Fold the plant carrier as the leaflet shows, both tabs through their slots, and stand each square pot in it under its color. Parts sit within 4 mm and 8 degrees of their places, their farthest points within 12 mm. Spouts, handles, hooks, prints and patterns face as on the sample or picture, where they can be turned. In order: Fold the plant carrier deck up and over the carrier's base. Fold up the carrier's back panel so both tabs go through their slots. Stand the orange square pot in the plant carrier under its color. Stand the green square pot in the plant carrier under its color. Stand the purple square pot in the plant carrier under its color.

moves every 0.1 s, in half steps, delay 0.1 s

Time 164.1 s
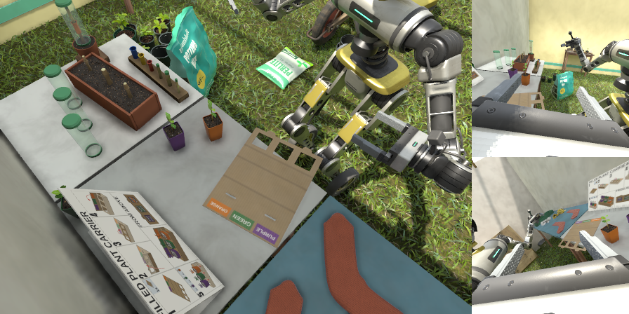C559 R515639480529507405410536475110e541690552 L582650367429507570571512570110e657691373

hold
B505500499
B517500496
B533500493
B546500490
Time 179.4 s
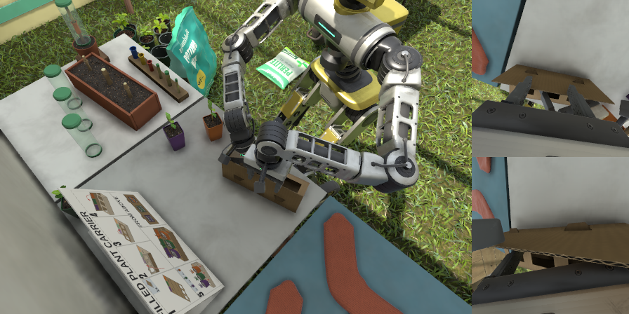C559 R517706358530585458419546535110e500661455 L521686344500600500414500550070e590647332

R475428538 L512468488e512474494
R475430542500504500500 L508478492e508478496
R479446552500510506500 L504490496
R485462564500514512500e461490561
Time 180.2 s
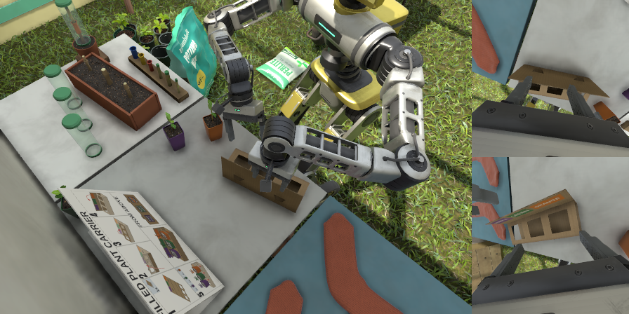C559 R510688382509588453420535549110e485655477 L523680341500600500414500550070e592643332

R481500558500528524500
R479500554500528524500
R477498552500528524500
R475496552500528524500
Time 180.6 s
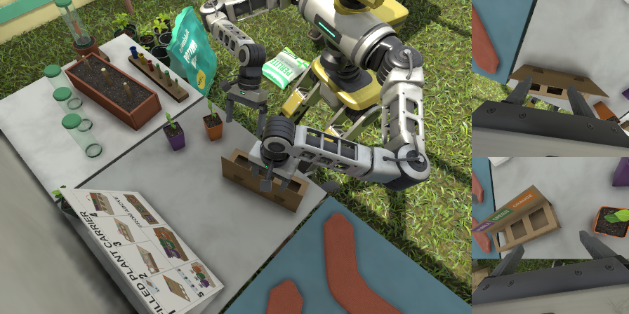C559 R505687395484587453427521565110e482652485 L523680341500600500414500550070e592643332

R475496550500528524500
R473496547500528524500
R469496541500528524500
R465496533500528524500
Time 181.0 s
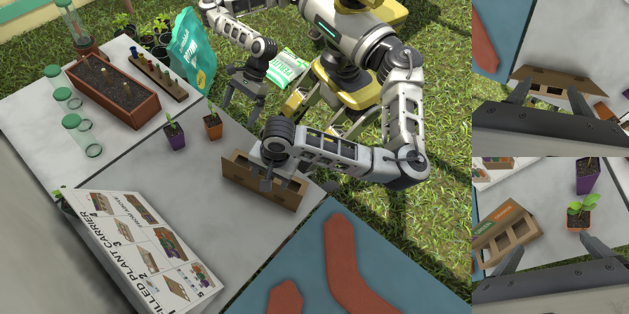C559 R499686406456580459441509580110e482651487 L523680342500600500414500550070e592643332

R463496525500526524500
R462498519500524522500e500480488
R466506511500520518500e498478490
R472510505500514512500e500480490
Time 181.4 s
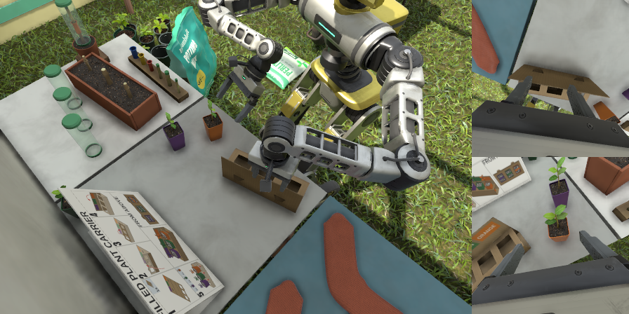C559 R492685410439572467454502589110e481648485 L523680341500600500414500550070e592643332

R482512502500508506500e500486494
R490512500e498486500
Re500496500
hold
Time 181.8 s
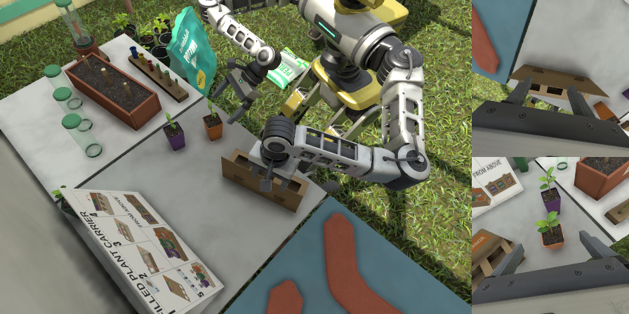C559 R489688411435570470458500591110e481645485 L523680341500600500414500550070e592643332

hold
hold
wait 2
L502498502
hold
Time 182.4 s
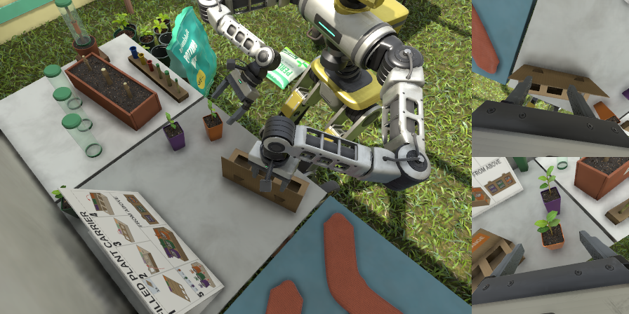C559 R489688410435570470458500591110e481646485 L523679342500600500414500550070e592643332

hold
hold
R494512498500500500460
R486526496
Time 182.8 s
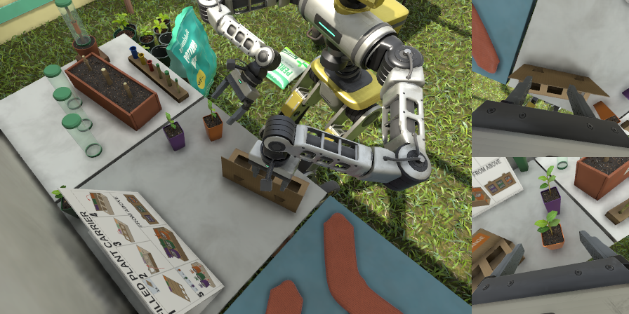C559 R488689410435570470458500591101e481646485 L523679342500600500414500550070e592643332

R476542492
R472552489
R470550487
R472542487
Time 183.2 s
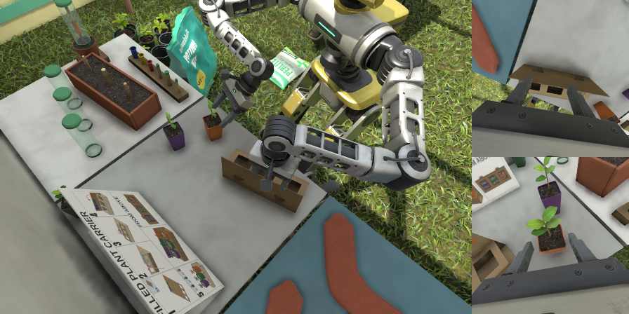C559 R482700408435570470458500591070e482651486 L523679342500600500414500550070e592643332

R480530492
R488518496
hold
hold
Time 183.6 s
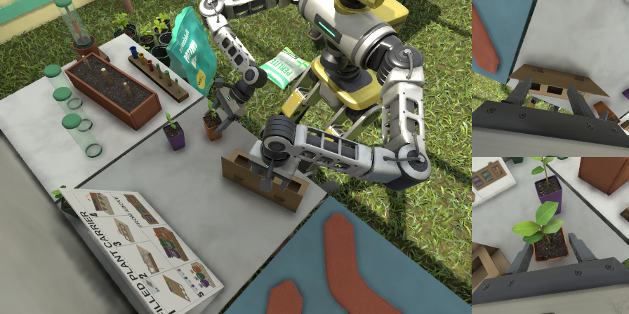C559 R480703407435570470458500591070e482653486 L523679342500600500414500550070e592643332

hold
R500500498
R500500498500500500482
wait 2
R500500500500500500496
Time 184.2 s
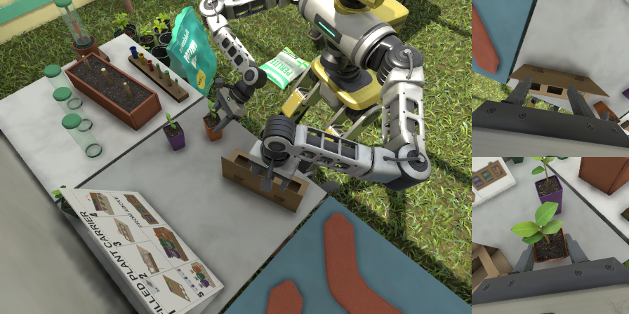C559 R480703407435570470458500591055e482653486 L523679342500600500414500550070e592643332

hold
R500496500
R500488500
R502470496500498502500e496480498
R508454490500494502500e496472494
R521442472500486500500e498464484
